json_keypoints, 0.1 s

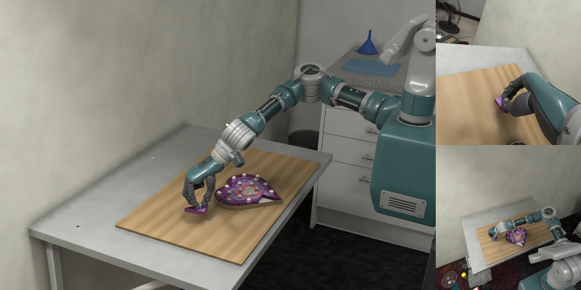R 539 117 71, 1 -1 -100, 81 58 1, 5, tips 15 38 124, 24 55 125, 7 60 125, -10 42 57, -22 41 52. Base. Camera -103 1299 849, 41 -82 -41, -89 -45 2
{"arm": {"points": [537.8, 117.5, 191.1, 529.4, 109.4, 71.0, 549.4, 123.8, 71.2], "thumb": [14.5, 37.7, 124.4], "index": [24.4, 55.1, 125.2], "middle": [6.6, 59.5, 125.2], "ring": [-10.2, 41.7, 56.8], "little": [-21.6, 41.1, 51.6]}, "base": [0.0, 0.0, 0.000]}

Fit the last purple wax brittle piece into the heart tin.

{"arm": {"points": [524.9, 96.3, 191.7, 519.8, 87.9, 71.7, 531.2, 104.4, 71.7], "thumb": [16.1, 47.5, 121.0], "index": [23.2, 50.6, 123.5], "middle": [6.4, 55.3, 123.6], "ring": [-10.5, 41.7, 56.8], "little": [-21.1, 40.9, 51.6]}, "base": [0.0, -0.1, 0.000]}
